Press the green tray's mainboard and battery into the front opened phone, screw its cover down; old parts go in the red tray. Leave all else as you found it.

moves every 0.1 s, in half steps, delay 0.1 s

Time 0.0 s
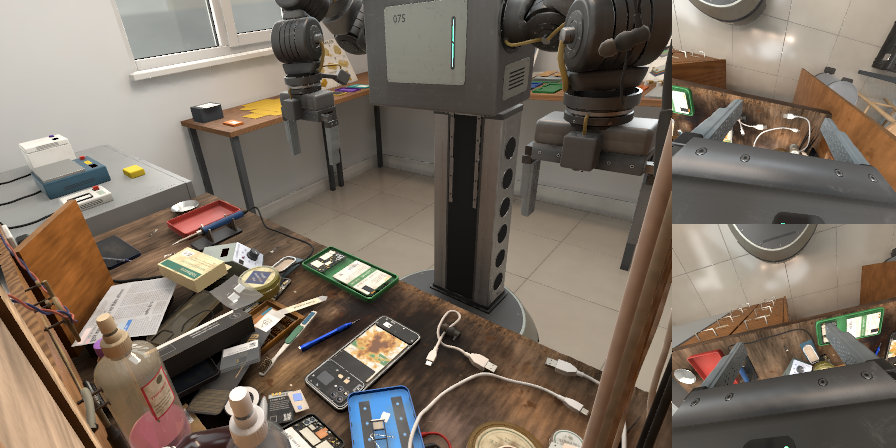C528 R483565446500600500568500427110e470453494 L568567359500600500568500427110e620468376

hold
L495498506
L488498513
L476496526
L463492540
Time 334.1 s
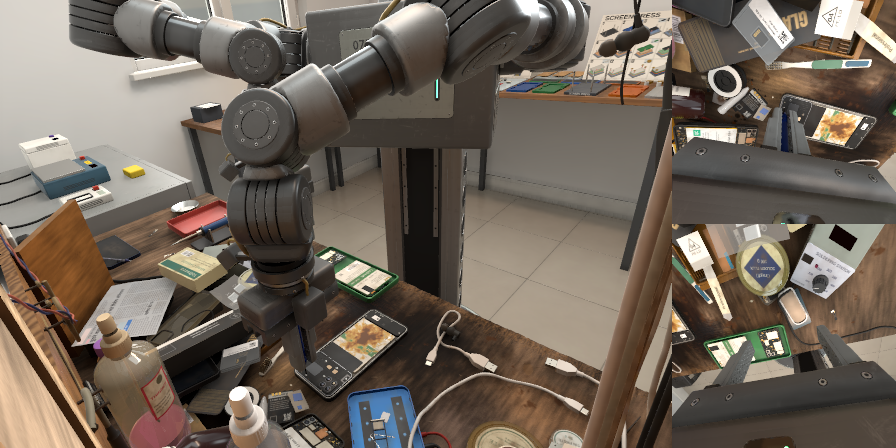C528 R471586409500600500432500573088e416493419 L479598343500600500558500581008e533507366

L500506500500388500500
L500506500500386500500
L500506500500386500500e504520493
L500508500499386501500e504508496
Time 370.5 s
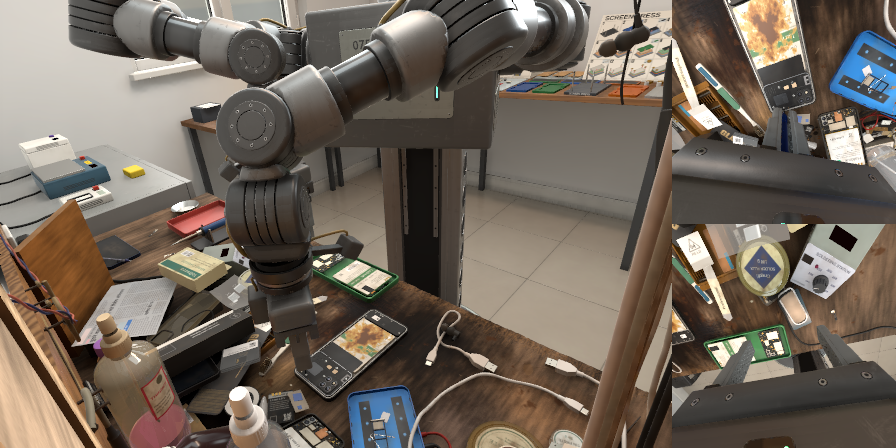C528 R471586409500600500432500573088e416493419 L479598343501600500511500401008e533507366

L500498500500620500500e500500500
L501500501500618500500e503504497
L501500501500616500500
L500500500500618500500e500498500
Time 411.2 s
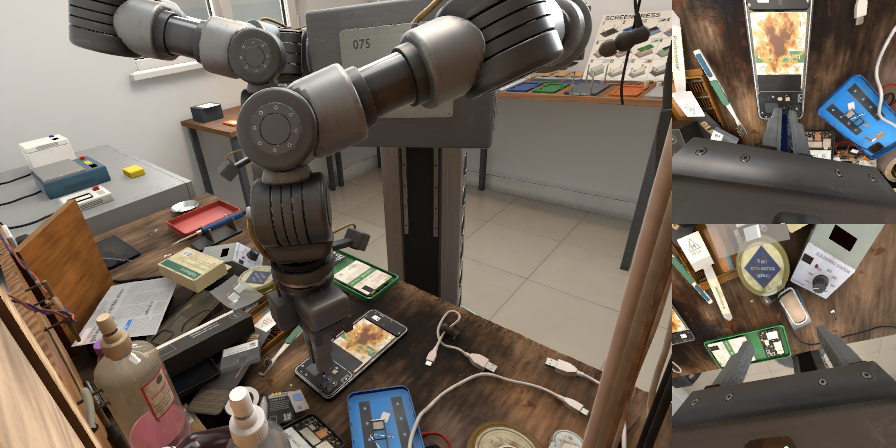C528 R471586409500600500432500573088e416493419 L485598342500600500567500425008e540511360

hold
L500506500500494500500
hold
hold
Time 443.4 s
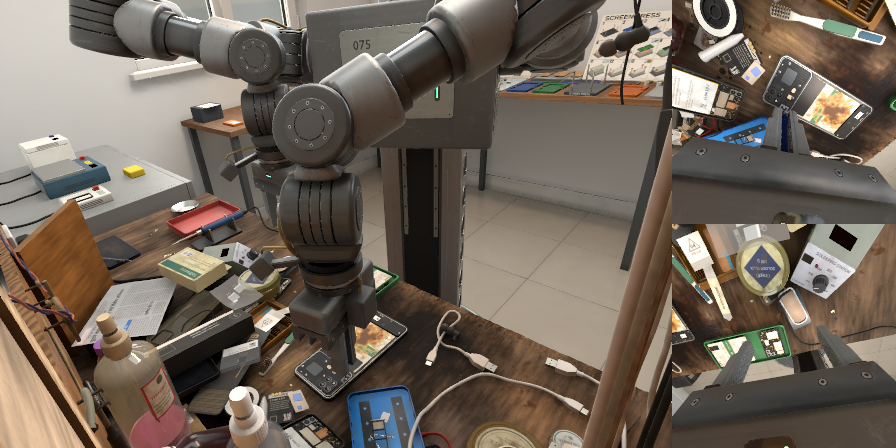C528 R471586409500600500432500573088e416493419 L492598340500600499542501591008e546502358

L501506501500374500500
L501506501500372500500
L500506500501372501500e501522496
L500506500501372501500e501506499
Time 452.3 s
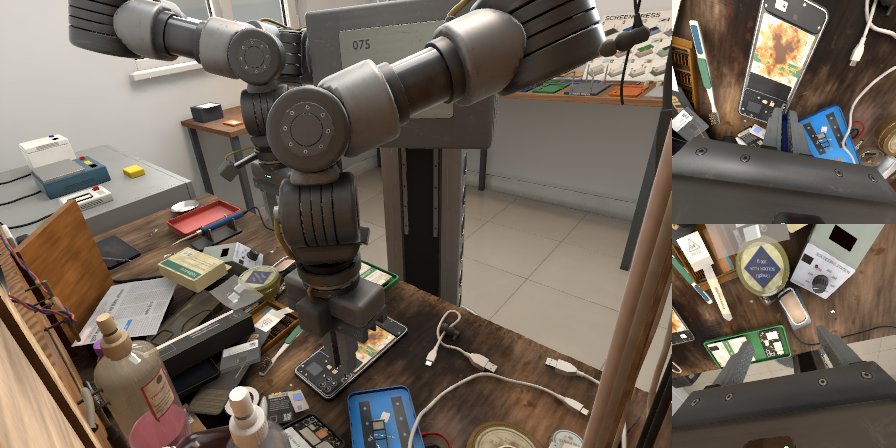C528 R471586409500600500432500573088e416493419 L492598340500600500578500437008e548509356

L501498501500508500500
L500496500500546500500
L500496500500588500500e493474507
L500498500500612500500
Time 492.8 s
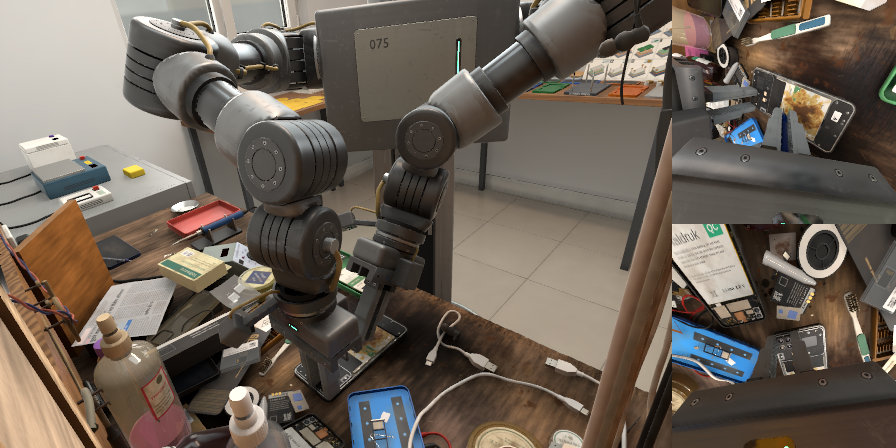C528 R485604337500600500431500573020e449510380 L498600354456580458558561555008e573503366

hold
hold
hold
hold
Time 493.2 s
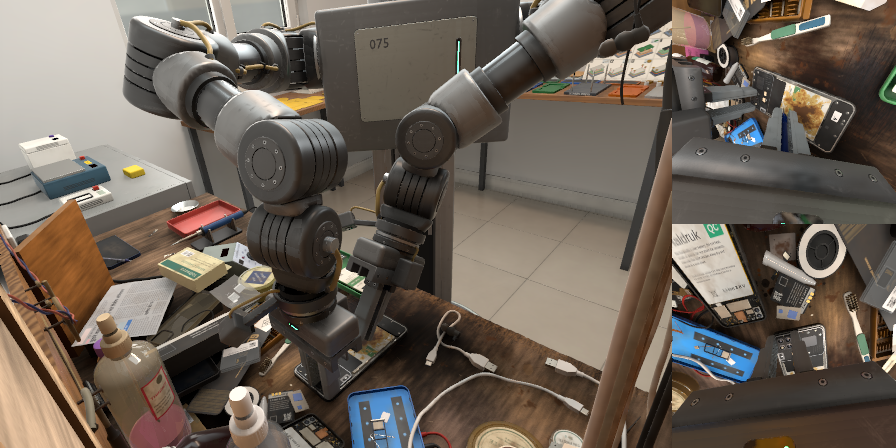C528 R485603337500600500431500573020e449510380 L498600354456580458558561555008e573503366

hold
hold
R500504500
hold
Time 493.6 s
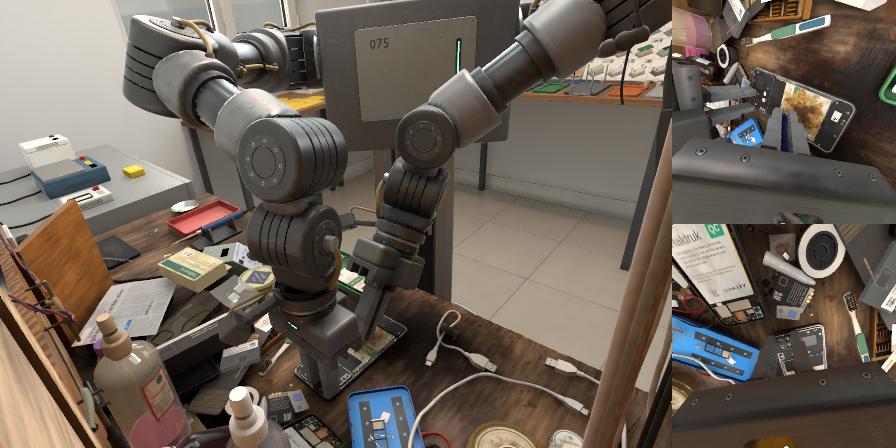C528 R485603337500600500431500573020e449510381 L498600354456580458558561555008e573503366

hold
hold
hold
R500502497
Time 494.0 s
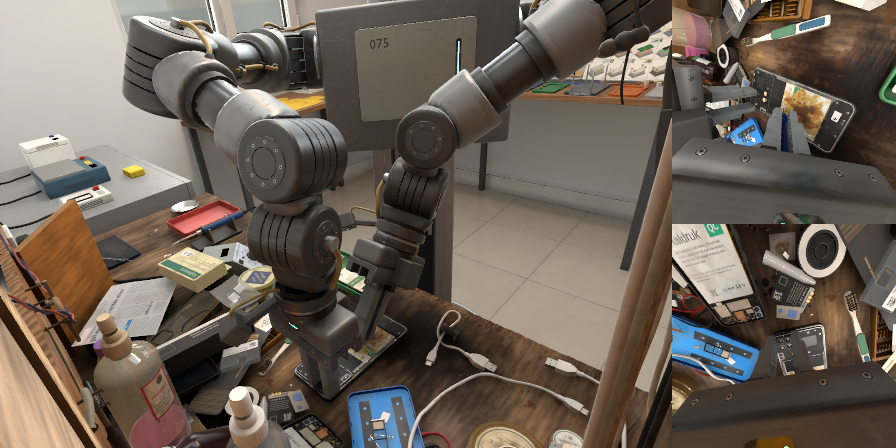C528 R485603338500600500431500573020e448510381 L498600354456580458558561555008e573503366

R500504497
hold
hold
hold
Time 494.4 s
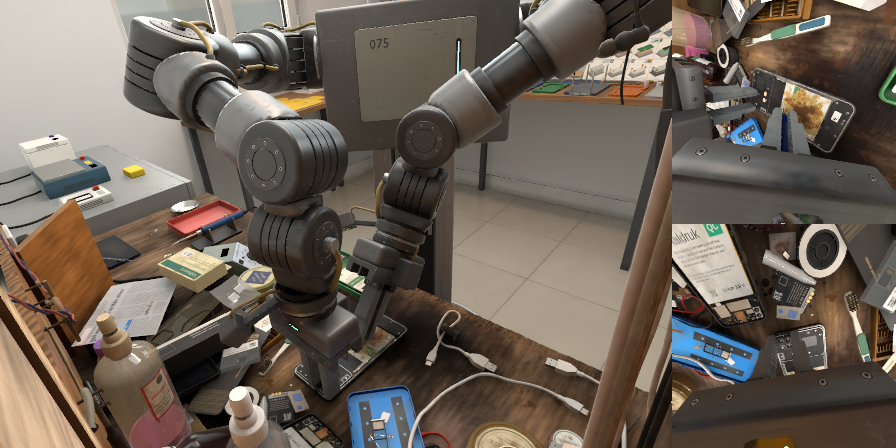C528 R485604337500600500431500573020e449510380 L498600354456580458558561555008e573503366

hold
hold
R500502497500500500510
R500502497500500500506
hold
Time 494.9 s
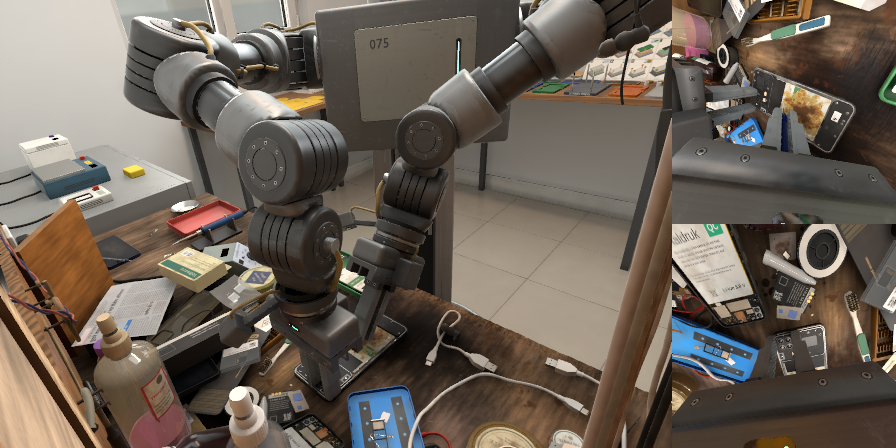C528 R485604337500600500431500573030e449510380 L498600354456580458558561555008e573503366

R499502499
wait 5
R499500499
R499498499
R501496499 L503518500
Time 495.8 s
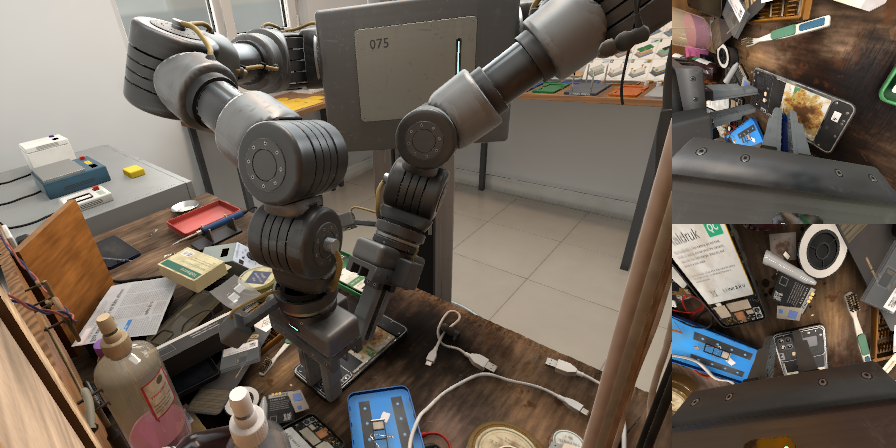C528 R485604337500600500431500573026e449510380 L497600354456580459558561555008e573503366

R501494499
R500494500
R500496500500500500540 L503520500
R499498504500500500540
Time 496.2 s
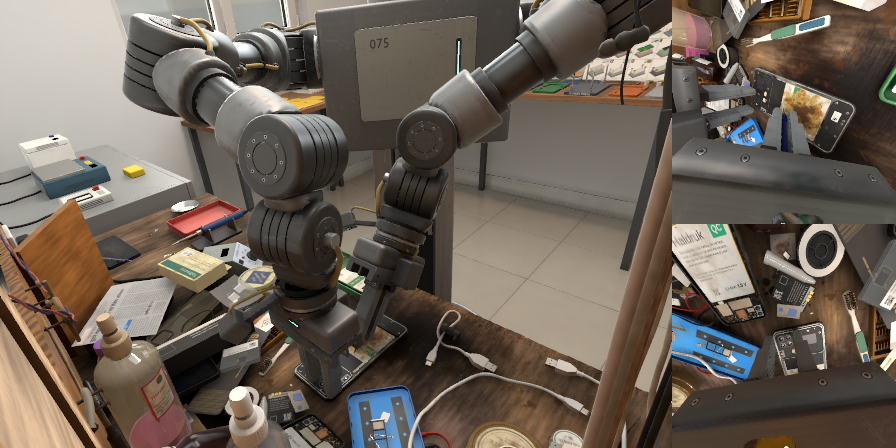C528 R485602338500600500431500573026e448509381 L497600354456579458558561554008e574503365

R498500509500500500540
R498502514500500500531
R498502517
R496502519
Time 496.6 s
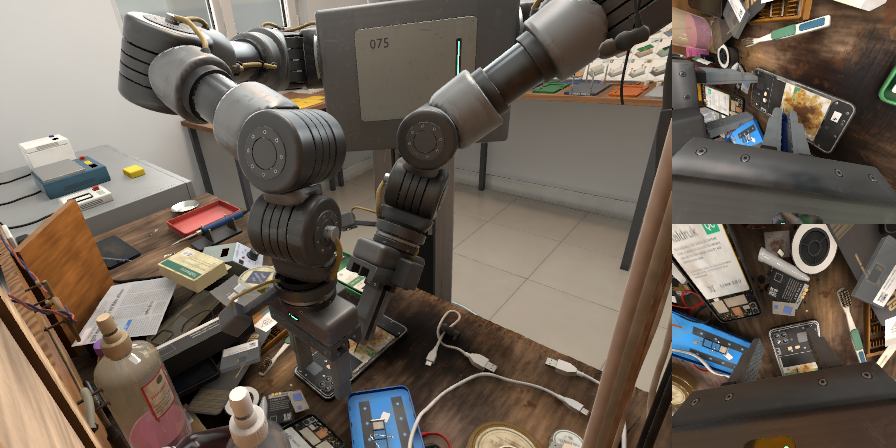C528 R485602340500600500431500573066e447509381 L497600354455579458558561554008e574504365

R498504517
R498504514
R499502507
R500502503
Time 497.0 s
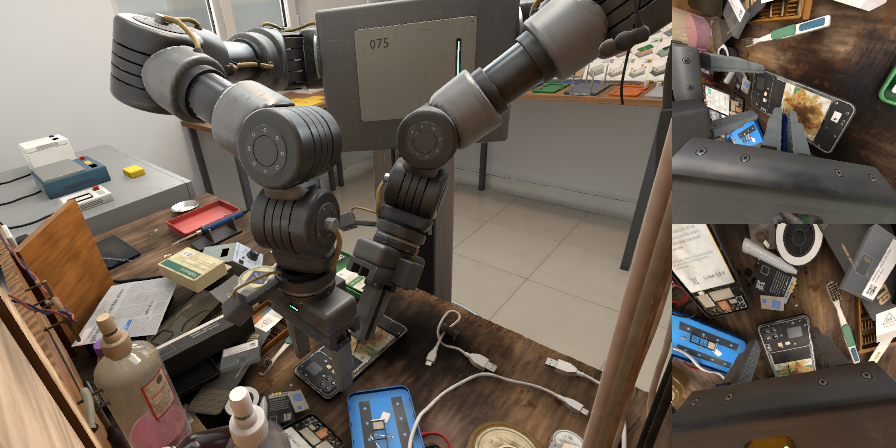C528 R484602344500600500431500573071e444509382 L497600354455579458558561554008e574504365

R500502500
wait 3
R500502497
hold
hold
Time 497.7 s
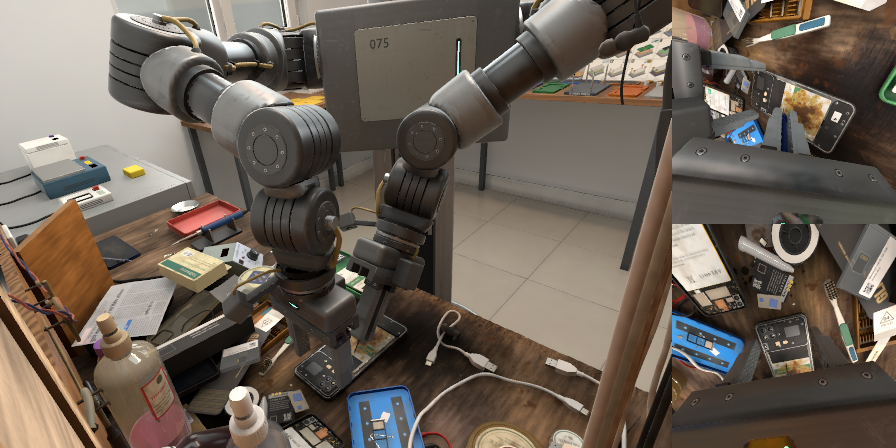C528 R484602344500600500431500573071e443508382 L497600354455579458558561554008e574504365

R498502496
hold
R500502497
hold
R500504497
R499508499
R499512499
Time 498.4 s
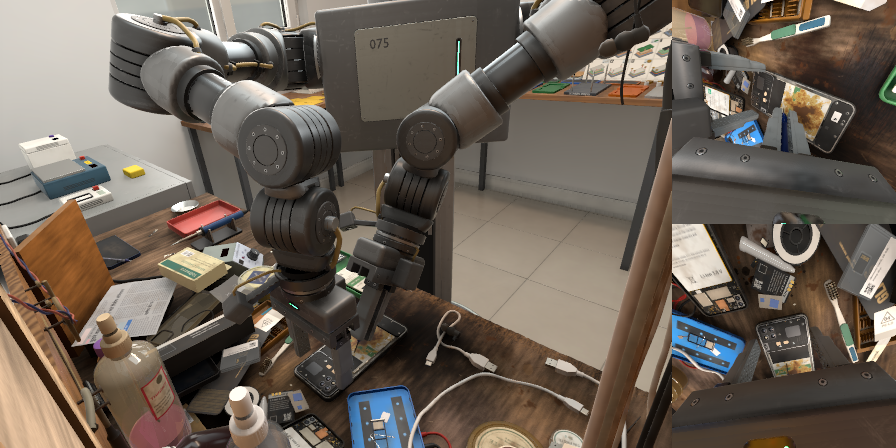C528 R484602344500600500431500573071e444509382 L497600354455579458558561554009e574504365

R499512499
R500512497
R500510497
R500508497
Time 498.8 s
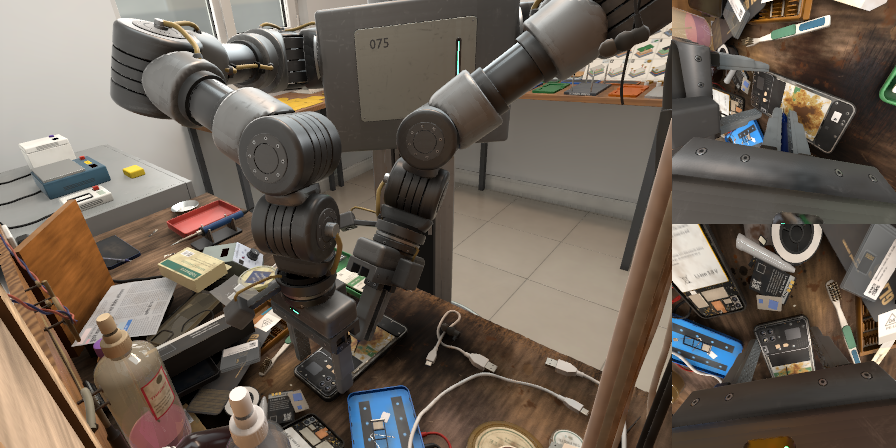C528 R484604344500600500431500573071e444510382 L497600354455579458558561554009e574504365

hold
R499508499
hold
hold
R499506499500502500487
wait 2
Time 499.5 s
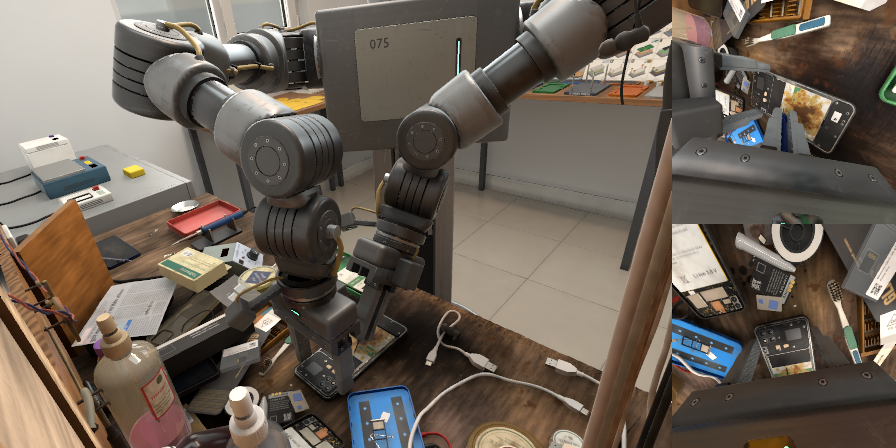C528 R484604344500600500432500573071e444510382 L497600354455579458558561554009e574504365

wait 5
R500504497
R500502497
R500500497
R500498497
hold
R500498497
hold
hold
hold
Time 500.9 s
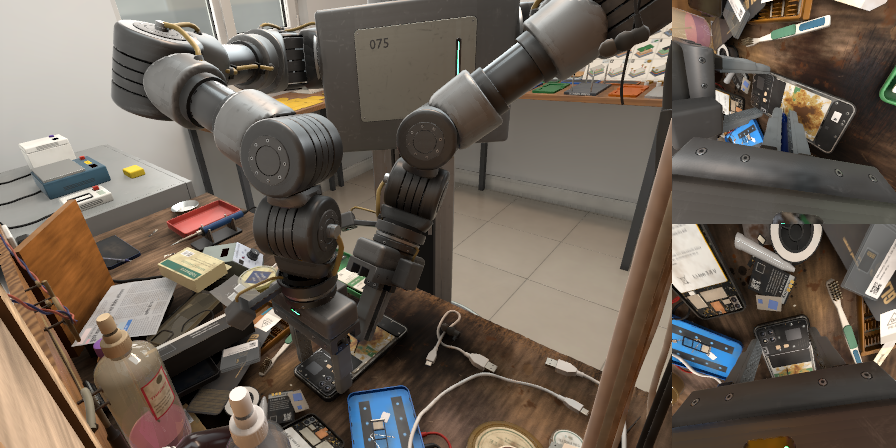C528 R485604344500600500432500573066e444510382 L497600354455579458558561554009e574504365

hold
hold
R500498500
R500500500
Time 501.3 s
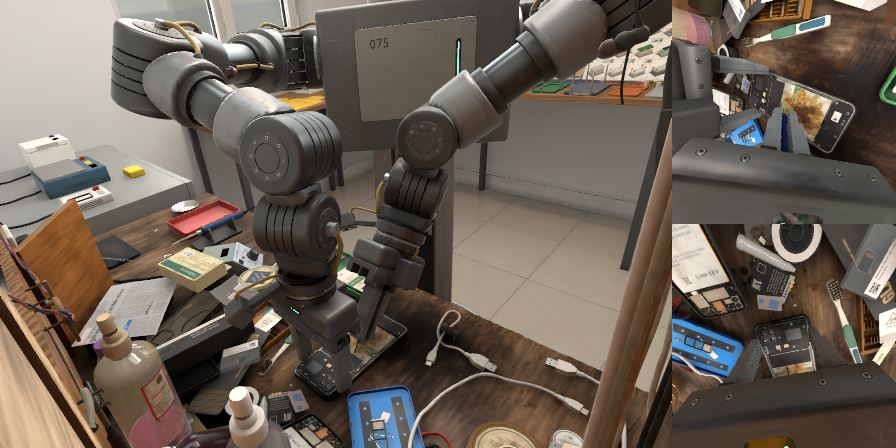C528 R485603344500600500432500573066e444510382 L497600354455579458558561554009e574504365

hold
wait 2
L501516501
R499500499 L501512501
R499498499 L501508501
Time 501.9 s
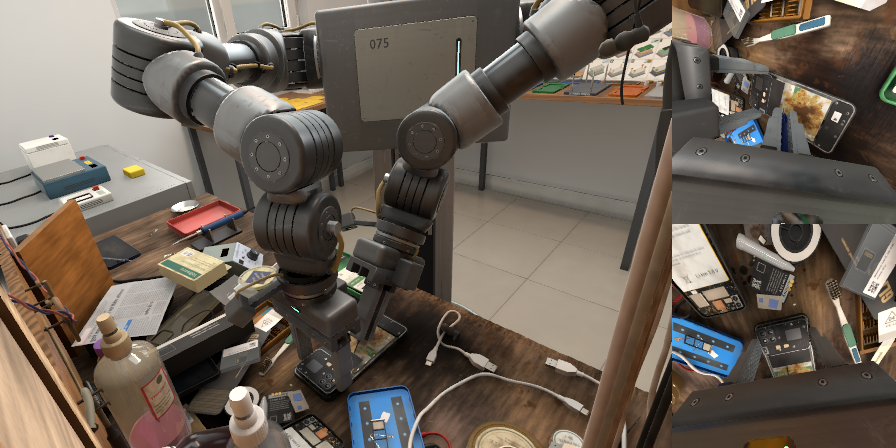C528 R485603344500600500432500573066e444510382 L497600354456579458558561554009e574504366

R499494499 L501502501
R500492497 L501494501
R500488497 L503488503
R497484497 L504480504
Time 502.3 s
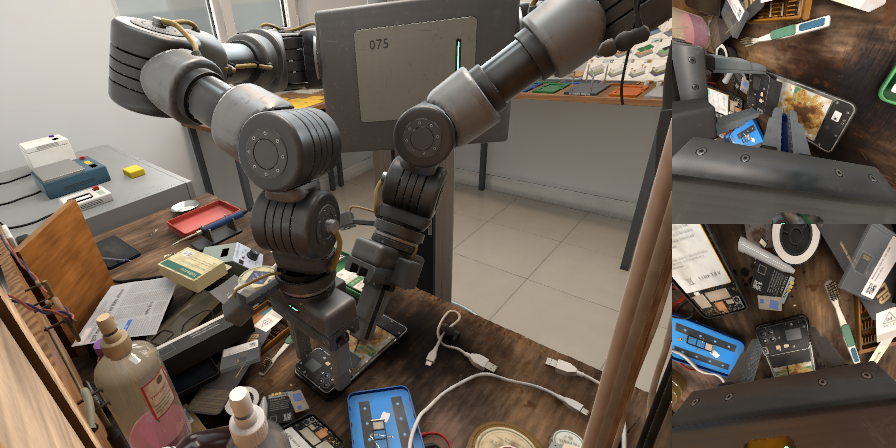C528 R484602344500600500432500573066e443509382 L498599354457581460559559555008e573502366

R494478497 L509476508
R493478496e500478503 L512474511
R494478495 L513474512
R496484496 L512476511
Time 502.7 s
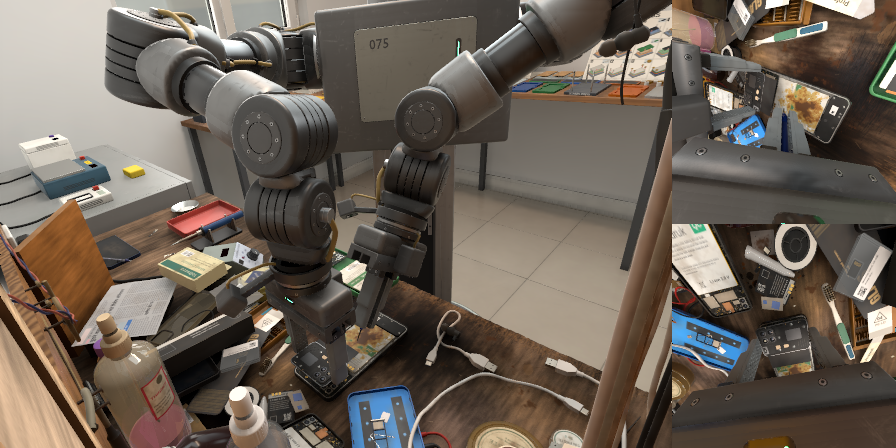C528 R483598343500600500432500573066e443506383 L499595355457581460559559556008e575498366

R497490497 L509484508
R497494497 L504492504
hold
L500500500
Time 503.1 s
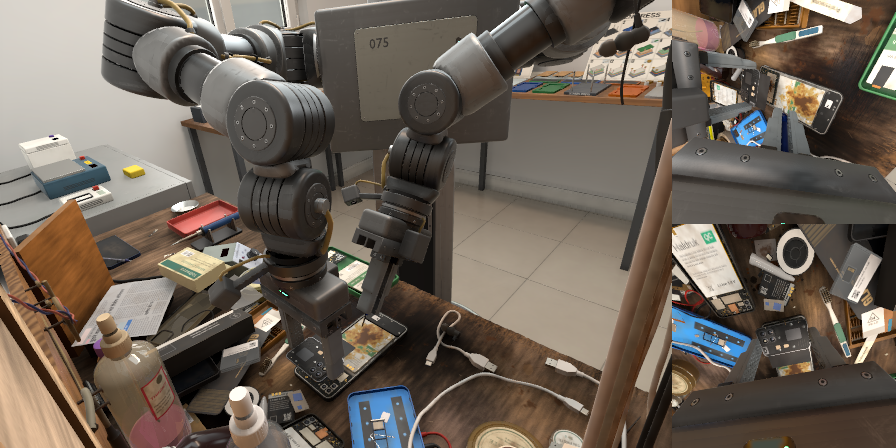C528 R483596342500600500432500573066e443504383 L501591357457581460559559556008e576495367

hold
hold
hold
hold
R500500503
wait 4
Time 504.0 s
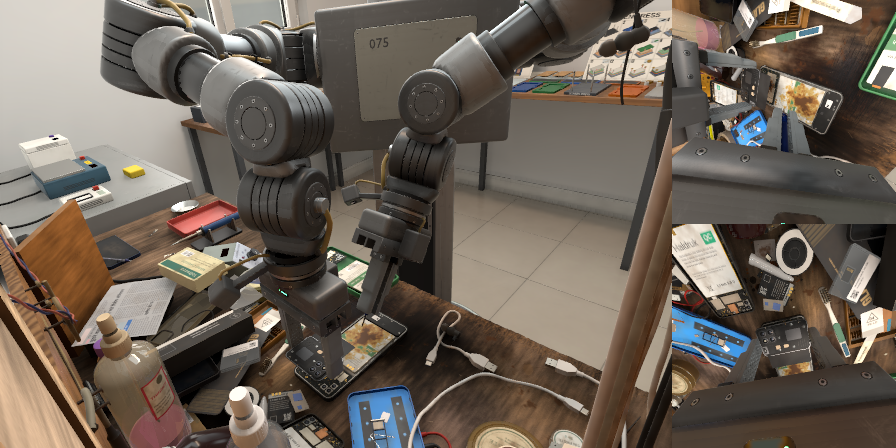C528 R483596342500600500432500573066e443504383 L501591357457581460559559556008e576495367

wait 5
L503494503
L509486508
L525480515503500497500
R503498503 L541478524507500493500
R510500509 L562478533511500488500e530454509
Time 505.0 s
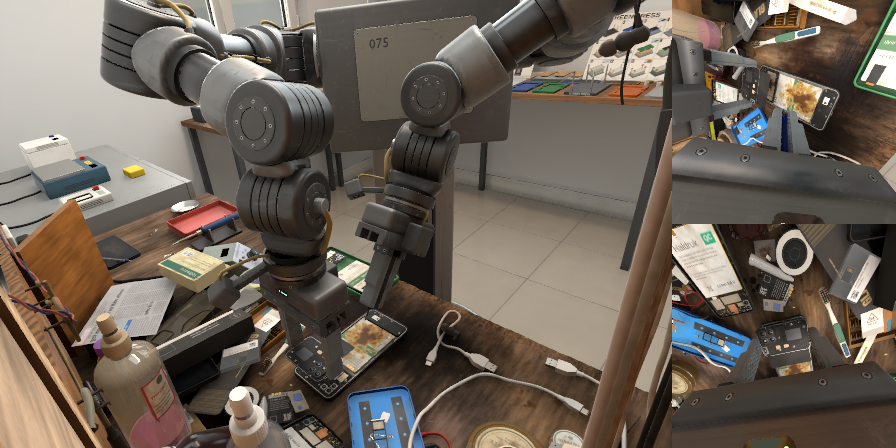C528 R483596342500600500432500573066e443503383 L504588359458582461560557556008e579490367

R522502518 L581478539516500482500e541448511
R538506532 L598482544520500478500e553450511
R554506547 L607486547523500475500e557456509
R570510562 L611488548523500475500e558460510
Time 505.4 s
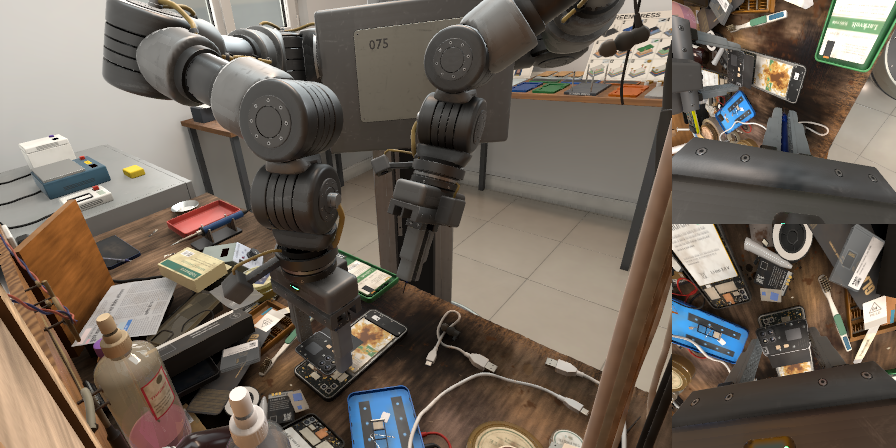C528 R488596347500600500432500573066e445504382 L522584367469591471566542562008e589481369

R579512570 L612488549524500474500e560462512
R584514574 L614488551524500474500e561466513
R584512572e556500486 L611488548524500474500e557470515
R575516566e562492489 L599488543522500476500e553476513
